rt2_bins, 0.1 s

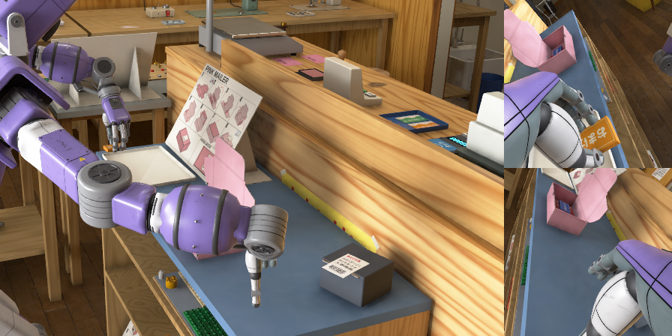R 429 -546 927, 7 12 -99, 47 87 14, 96, tips 15 -12 123, 21 105 124, 4 107 125, -12 107 122. L 399 340 908, 0 0 -100, -12 99 0, 30, tips 14 -23 124, 24 -67 125, 5 -67 125, -10 -43 56. Base. Camera -143 -1667 1670, 41 83 -37, 90 -43 3

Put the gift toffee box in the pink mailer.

0 128 128 128 128 128 128 0 128 128 128 128 128 128 128 128 128 128 128 128 128 128 128 128 128 128 215 128 128 128 128 128 128 128 128 128 128 128 128 125 117 128
